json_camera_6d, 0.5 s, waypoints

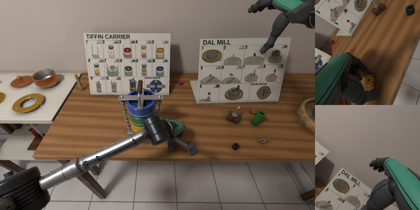R 295 -221 441, -10 17 98, -14 -98 15, 96, tips 15 -19 120, 21 113 120, 3 113 122, -12 114 118, -26 105 102. L 68 145 590, 0 69 72, -57 59 -57, 25, tips 15 -19 124, 15 -75 125, 6 -44 75, -10 -41 66, -21 -39 60. Base. Head 0 42. Camera 542, 0 -70 -72
{"right": {"position": [0.295, -0.221, 0.441], "rotation": [-0.984, 0.125, -0.125, -0.144, -0.978, 0.150], "gripper": 0.096, "thumb": [0.015, -0.019, 0.120], "index": [0.021, 0.113, 0.120], "middle": [0.003, 0.113, 0.122], "ring": [-0.012, 0.114, 0.118], "little": [-0.026, 0.105, 0.102]}, "left": {"position": [0.068, 0.145, 0.590], "rotation": [0.822, 0.409, -0.396, -0.569, 0.593, -0.569], "gripper": 0.025, "thumb": [0.015, -0.019, 0.124], "index": [0.015, -0.075, 0.125], "middle": [0.006, -0.044, 0.075], "ring": [-0.010, -0.041, 0.066], "little": [-0.021, -0.039, 0.060]}, "base": [0.000, 0.000, 0.000], "head": [0.000, 0.734]}

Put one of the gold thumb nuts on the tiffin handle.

{"right": {"position": [0.295, -0.221, 0.441], "rotation": [-0.984, 0.125, -0.125, -0.144, -0.978, 0.151], "gripper": 0.096, "thumb": [0.015, -0.019, 0.119], "index": [0.021, 0.113, 0.120], "middle": [0.004, 0.113, 0.122], "ring": [-0.012, 0.114, 0.118], "little": [-0.028, 0.107, 0.100]}, "left": {"position": [0.068, 0.145, 0.590], "rotation": [0.822, 0.409, -0.396, -0.569, 0.593, -0.569], "gripper": 0.013, "thumb": [0.015, -0.028, 0.124], "index": [0.015, -0.067, 0.125], "middle": [0.006, -0.043, 0.074], "ring": [-0.010, -0.041, 0.066], "little": [-0.021, -0.039, 0.059]}, "base": [0.000, 0.000, 0.000], "head": [0.000, 0.734]}
